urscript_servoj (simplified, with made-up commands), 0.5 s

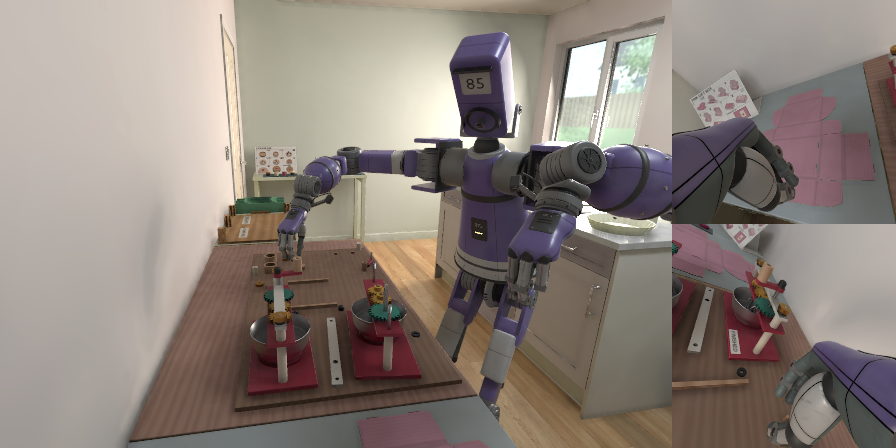R joints 109 77 -101 102 85 -42 7, 505 -339 146, 1 2 -100, 93 36 1, 28, tips 15 25 124, 23 68 125, 7 68 125, -10 40 66. L joints 106 71 -73 106 69 -76 41, 521 331 274, 0 0 -100, -100 -8 0, 0, tips 14 -41 124, 24 -50 125, 6 -50 125, -10 -41 61. Torso joints 487. Base. Camera 1086 544 542, -62 -73 -28, -76 65 0
right: servoj([1.9002, 1.3354, -1.7592, 1.7783, 1.4775, -0.7348, 0.1165])
right: rq_move(180)
right: set_thumb([0.015, 0.025, 0.124])
right: set_index([0.023, 0.068, 0.125])
right: set_middle([0.007, 0.068, 0.125])
right: set_ring([-0.010, 0.040, 0.066])
left: servoj([1.8426, 1.2319, -1.2737, 1.8567, 1.2084, -1.3212, 0.7149])
left: rq_move(255)
left: set_thumb([0.014, -0.041, 0.124])
left: set_index([0.024, -0.050, 0.125])
left: set_middle([0.006, -0.050, 0.125])
left: set_ring([-0.010, -0.041, 0.061])
set_torso([0.487])
set_base([0.000, 0.000, 0.0000])

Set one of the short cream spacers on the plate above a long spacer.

right: servoj([1.8646, 1.3710, -1.7486, 1.7092, 1.2177, -0.7746, 0.5458])
right: set_thumb([0.015, 0.026, 0.124])
right: set_ring([-0.010, 0.040, 0.065])
left: servoj([1.8447, 1.2314, -1.2725, 1.8565, 1.2094, -1.3232, 0.7143])
left: set_thumb([0.015, -0.044, 0.123])
left: set_index([0.023, -0.048, 0.124])
left: set_middle([0.006, -0.048, 0.124])
set_base([0.000, 0.000, -0.0001])
